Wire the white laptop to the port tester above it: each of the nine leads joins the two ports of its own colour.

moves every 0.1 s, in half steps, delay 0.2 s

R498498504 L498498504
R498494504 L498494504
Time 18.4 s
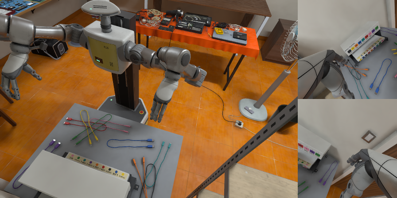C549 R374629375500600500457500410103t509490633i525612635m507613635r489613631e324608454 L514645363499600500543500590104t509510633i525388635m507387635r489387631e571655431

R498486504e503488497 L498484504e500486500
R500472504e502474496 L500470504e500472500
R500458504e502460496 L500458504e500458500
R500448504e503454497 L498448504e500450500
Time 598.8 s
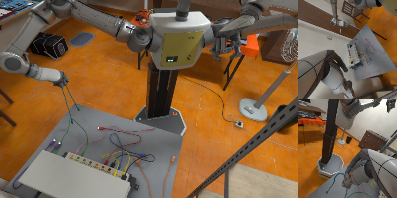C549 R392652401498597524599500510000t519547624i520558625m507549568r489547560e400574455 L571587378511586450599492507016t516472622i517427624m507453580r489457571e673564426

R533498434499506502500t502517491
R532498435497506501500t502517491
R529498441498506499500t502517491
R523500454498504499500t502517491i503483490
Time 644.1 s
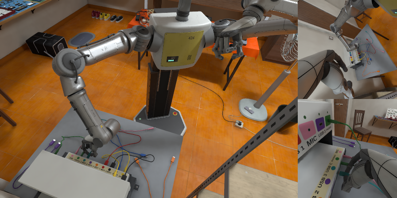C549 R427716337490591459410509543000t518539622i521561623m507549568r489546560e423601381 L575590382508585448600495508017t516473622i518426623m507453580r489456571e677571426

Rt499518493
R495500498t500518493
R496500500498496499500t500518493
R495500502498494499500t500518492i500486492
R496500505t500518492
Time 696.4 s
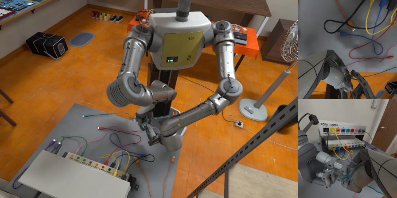C549 R502700371515590458411493455008t516534633i516569635m507548569r489546562e480606354 L502701370450518585493402517000t518458622i519439624m507452568r489453560e594633381

Ri500499500m500499507r500499505 Lt500491497
R498498510m500500506r500499504 Lt500491497
R493498515497502501500 L501498503501500503500t500491496
R492498518e505506498 L504502502511502520500t500491496
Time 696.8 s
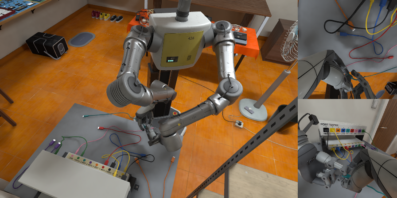C549 R502700371515590458411493455009t516533634i516570635m507547576r489544569e480606354 L502701370450518585493402517000t518458622i519439624m507452568r489453560e594633381

R492498518500504500500m500500502r500500501e513500500 L504504502518504537500t500491496
R492498518500504500500e518498499 L505504502514502531500t499491497
R493498516e518498499 Lt499491497
R493498515 L500500504501500503500t499491497
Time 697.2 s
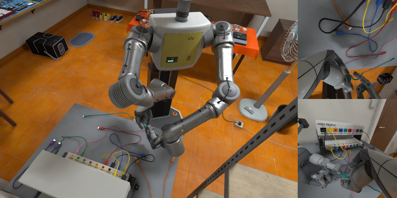C549 R499700374514589457410493457009t516533634i516569635m507547580r489544571e481608354 L502701370450503587509401509000t518458621i519439624m507452568r489453560e594640383

Lt499491496
R501498503500502500500 Lt499491496
Lt499491496
Rt500501500 Lt499491497
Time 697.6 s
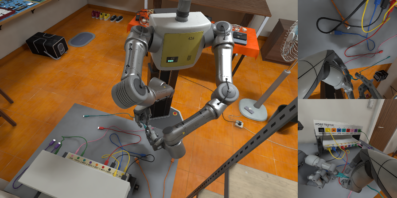C549 R498700376514589457410493457009t516533634i516569635m507547580r489544571e484608354 L502701370450501587512401508000t518458621i519439624m507452568r489453560e594642384

R501500503496502500500t501504500i501496500e513504500 Lt499491497i502510495
R500504504491502500500e528512497 Lt499491496
Ri500496500 Lt499491496
R503500503497500501500t500504499i500497499m500500499 Lt499491496
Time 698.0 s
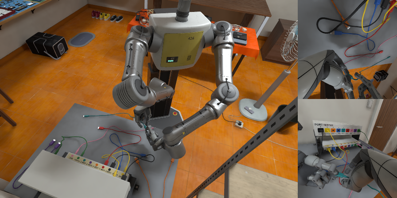C549 R498701375513588455409492459006t516535634i517567635m507547580r489544571e485609354 L502701370450501587512401508000t518458622i519439624m507452568r489453560e594642384

Rt500501500i499500500m499500500 Lt499491497
Rt500502499i500498499 Lt499491497
Rt500508498i501492498m500500498r500500497 Lt499491497
R501498503t500499501i500501501m501500500r501500500 Lt499491496
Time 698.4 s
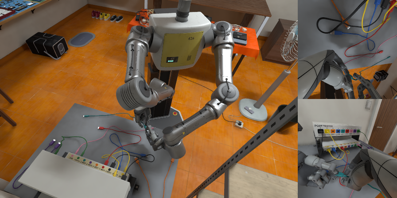C549 R498701375513587453409491459001t516538634i517564635m506547580r489544571e488610354 L502701370450501587512401508000t518458621i519439624m507452568r489453560e594642384

Rt499500500i500502500r500500501 Lt499491496
Rt500508497i501493497m500500499r500500499 Lt499491496
Rt502518493i503483493m500500496r500500497 Lt499491497
Rt502522491i504480492r500500497 Lt499491497
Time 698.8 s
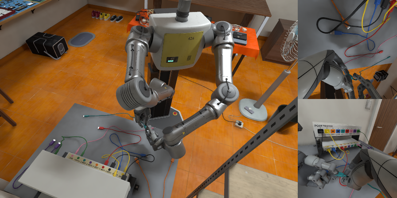C549 R498701376513587453409491459000t517540634i517562634m507547580r489544571e488610354 L502701370450501587512401508000t518458621i519439624m507452568r489453560e594642384

Rt502521491i504481492m500500497r500500497 Lt499491497
Rt502520492i500480491m500500497r500500497 Lt499491497
Rt502521491i497480490m500500497r500500497 Lt499490497
Rt501516493i502484492m500500497r500501497 Lt499490497
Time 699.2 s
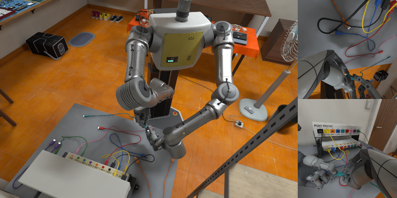C549 R498701376513587453409491459000t518546632i522558634m507547575r489544567e488610354 L502701369450501587512401508000t518459621i519440623m507452568r489453560e594642384

Rt501517492i503483492m500500497r500501497 Lt499490496
Rt501518491i503482491m500500497r500501497 Lt499490496
Rt501518492m500500497 Lt499490496
Rt501517492m500501497r500501498 Lt499490497
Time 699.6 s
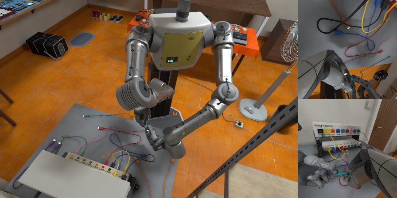C549 R498701376513587453409491459000t518548631i520555633m507547571r489545563e488611354 L502701369450501587512401508000t518459621i519440624m507452568r489453560e594642384

Rt501516493 Lt499490497
Rt501516493m500501499r500502499 Lt499490497
Rt501515493i501484492 Lt499489496
Rt500507497i500490495m500500503r500499502 Lt499489496
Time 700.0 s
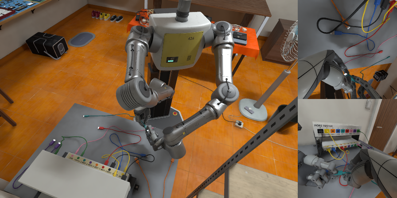C549 R498701376513587453409491459000t519551630i521554632m507548568r489546560e488611354 L502701369450500587512401508000t518460621i519439624m507452568r489453560e594642384

Rt498493501i499500499m500499506r500499505 Lt499489496
Rt497484503i498511501m500499510r500496508 Lt499489497
Rt496482504i497515504m500499508r500497508 Lt499489496
Rt498487503i497513503m500499504r500499506 Lt499489496i501508496
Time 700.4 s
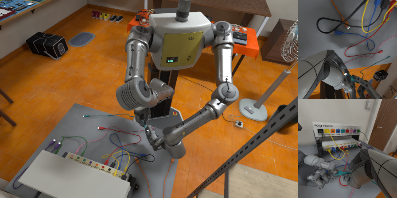C549 R498701375513587453409491459000t518547631i519556633m507547572r489545564e488610354 L502701370450500587512401508000t518460621i519440624m507452568r489453560e594642384

Rt499495501i498504501m499500502 Lt499490496
Rt500499500i500500499m499500502 Lt499490496
Ri500498499 Lt499490496
Lt499490496
Lt499490496
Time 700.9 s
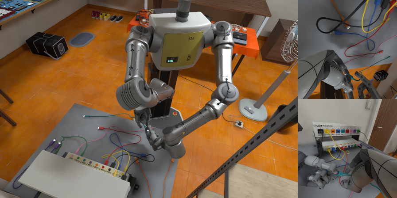C549 R498701375513587453409491459010t515532634i517570635m506547580r489543571e488610354 L502701370450501587512401508000t518459622i519440623m507452568r489453560e594642384

Lt499490496
Lt499490496
Lt499490496
Lt499490496
R502496501501498503500t500502500i500499500 Lt499490496
R505492494505490513500t500503500 Lt499490496
R508486488510484522500t501511497i501490497m500500498r500500498 Lt499490496
R508488493509486519500t500501500i500498500m500501500r499500500 Lt499490496
Rt500506498i501495499m500500499r500500499 Lt499489496
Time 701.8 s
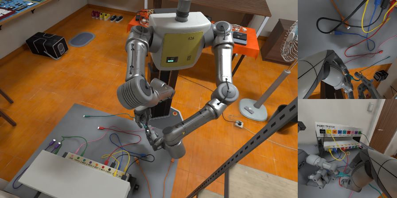C549 R498700374510589456412487455007t516534634i517568635m506547580r489543571e489609354 L502701370450501587512401508000t518459622i519440623m507452568r489453560e594642384

Rt501513496i502489497m500500497r500500497 Lt499489496
Rt499497501i499502501m500500501r500500501 Lt499490496
Rt499494502i499505502m500500502r500500502 Lt499490496
Ri499506501 Lt499490496
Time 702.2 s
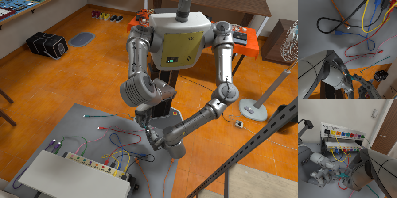C549 R499699374506591459415483450000t517539633i518562634m507547578r489544569e491605354 L502701370450501587512401508000t518459622i519440623m507452568r489453560e594642384

Ri500502500 Lt499489496
Rt500500499 Lt499489496
Rt501504500i500498500 Lt499489495
R501498503502494501500t501506500i500496500 Lt499490495
R500498504501488503500i500495500 Lt499490496
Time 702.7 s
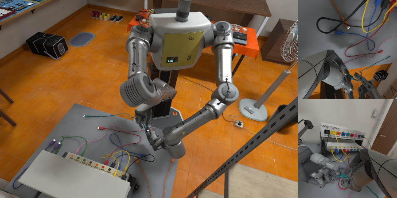C549 R499699374506591459415483450006t516534634i517567635m507547580r489544571e491605354 L502701370450501587512401508000t518459622i519440623m507452568r489453560e594642384

R500496504501490503500t501505500i500495500 Lt499490496
Rt500501500i500498500 Lt499490496
Rt501509497i501492497m500500499r500500499 Lt499490496
Rt501515494i502486494m500500496r500500497 Lt499490496
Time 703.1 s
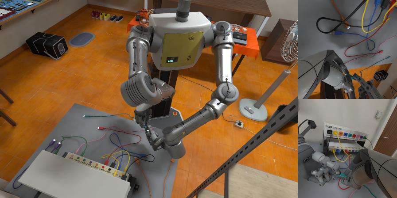C549 R499699374507591460418483445000t516539635i517563636m507547580r489544571e492605354 L502701370450501587512401508000t518459622i519440623m507452568r489453560e594642384

Rt502517494i503485494 Lt499490496
Rt501513496i502489496m500500497r500500497 Lt499490496
Rt501514495i502488495m500500497r500500497 Lt499490496
Rt501517494i502485494m500500497r500500497 Lt499490496
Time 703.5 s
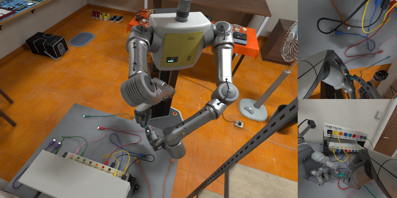C549 R499699374507592460418483445000t517542634i518560634m507547577r489544569e492604354 L502701369450501587512401508000t518459621i519440623m507452568r489453560e594642384

Rt502521492i503481492m500500497r500500497 Lt498491496i501507497
Rt502523490i504479490m500500497r500501497 Lt498493497i501505498
Rt503526488i505476488m500500497r500501497 Lt498495498i500503499
Rt503526488m500500497r500501497 Lt499496499
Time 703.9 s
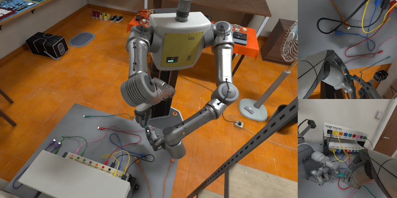C549 R499699374507592460418483445000t517542634i518559634m507548573r489544565e492604354 L502701369450501587512401508000t518459621i519440623m507452568r489453560e594642384

Rt503526489m500500497r500501498 Lt499497499i501502499m500500502r500501502
Rt503526489m500500497r500501498 Lt499498500m500500503r500501503
Rt503526488m500501498r500502499 Lt499498500i500502500m500501504r500502503
Rt503526488 Lt499499500m500501504r500501503
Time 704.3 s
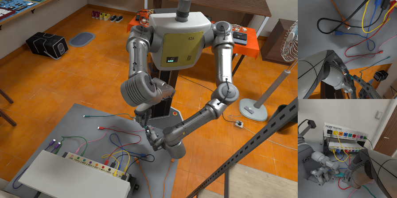C549 R499699374507592460418483445000t517543634i518559634m507548570r489545561e492604354 L502701369450501587512401508000t518459621i519439623m507452569r489454561e594642384

Rt503526488 Lt499499500i500502500r500501503
Rt503526488 Lt499499500m500500502
Rt503526488 Lt499499500m500500502r500500502
Rt503526488 Lt499499500i500502499m500500502
Rt503526488 Lt499499500m500500502r500500502
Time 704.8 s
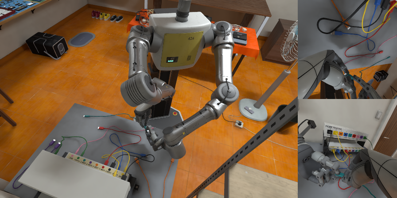C549 R499699374507592460418483445000t517543634i518559634m507549568r489547560e492604354 L502701369450501587512401508000t518459622i519438624m507453574r489456566e594642384

Rt503526488 Lt499499500i500501499r500501501
Rt503526488 Lt499499500m500500502r500501501
Rt503526488
Rt503526488 Lr500500501
Rt502519493i503483493m500500499
Rt501511496i502490497r500500499
Rt501511496
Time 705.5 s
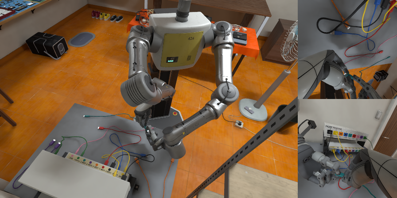C549 R499699374507591460418483445000t517543634i518559634m507549568r489547560e492604354 L502701370450501587512401508000t518460622i519438624m507453577r489456568e594642384

Rt501512496i502489496
Rt501512496
Rt501511496r500500501 Li500501500
Rt501510497i502490497 Lt500499500
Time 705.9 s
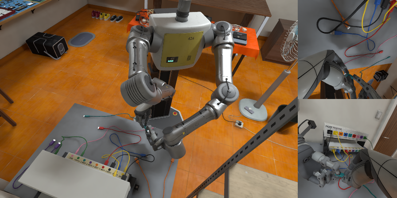C549 R499699374507591460418483445000t517543634i518560635m507549567r489547559e492604354 L502701370450501587512401508000t518460622i519438624m507453577r489456569e594642384

Rt501510497i501491497 Lt500501500i500499500
Rt501509497
Rt501510497 Lt500501500i500499500
Rt501509497 Lt500502500i500499500
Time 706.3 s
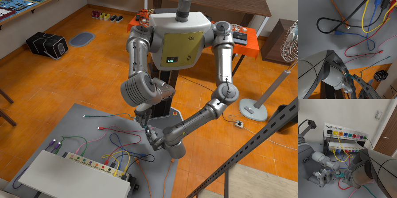C549 R499699374507591460418483445000t517542634i518560635m507549567r489547560e492604354 L502701370450501587512401508000t518460622i519437624m507453577r489456569e594642384

Rt501509497 Lt499503500i499497500
Rt501509497 Lt499507500i499493500m500500501r500500501
Lt499509500i499491500m500500502r500500502
Lt499508500i499493500
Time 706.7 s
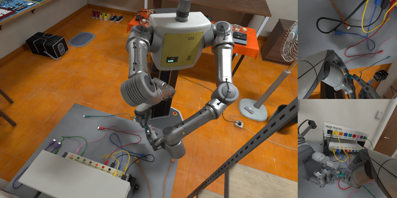C549 R499699374507591460418483445000t517542634i517560635m507549567r489547560e492604354 L502701370450501587512401508003t517463622i518435624m507453577r489456569e594642384

Lm500500502
hold
Lt500501500
Lr500500501
Rt501509497i502492497
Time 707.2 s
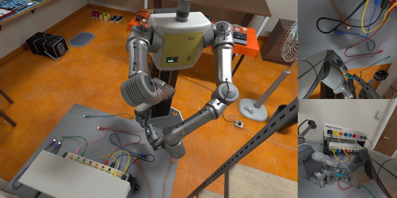C549 R499699374507591460418483445000t517542634i517560635m507549567r489547560e492604354 L502701370450501587512401508016t516472622i517426624m507453580r489456571e594642384

Rt501509497 L506496496
Rt501509497i501492497 L509496489
Rt501509497 L517496477
R501496503 L521498468
R501486503 L526498463
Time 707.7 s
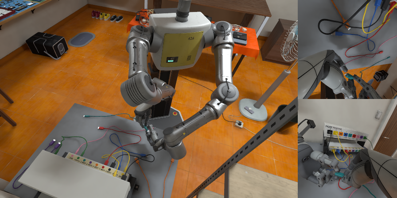C549 R499699374507591460418483445000t517542634i518560635m507549567r489547560e492604354 L503701368450501587512401508016t516472622i517426624m507453580r489456572e593642384

R499474502500502500500 L524496467498502499500
R488466497500506500500 L528482473491506500500
R469466490498514499500 L537468477481510502500
R437482473499526497500 L559444472467518505500e559444477
